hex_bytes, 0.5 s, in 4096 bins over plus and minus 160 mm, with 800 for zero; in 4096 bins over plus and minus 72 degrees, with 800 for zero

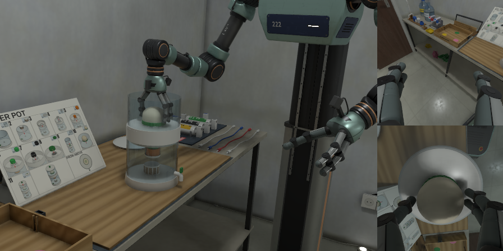R -107 336 1332, 0 100 0, 83 0 -56, 95, tips 0 -57 145, 12 55 147, -12 55 147. L 279 280 817, -81 55 -22, -25 2 97, 126, tips 0 75 145, 12 -74 147, -12 -74 147. Base. Camera 597, 1 27 96, 100 -5 0

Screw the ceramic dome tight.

8027FA8018008027DC5CB80085E80180079280080079E800800800800800800800000800800800800800800800800800800800800
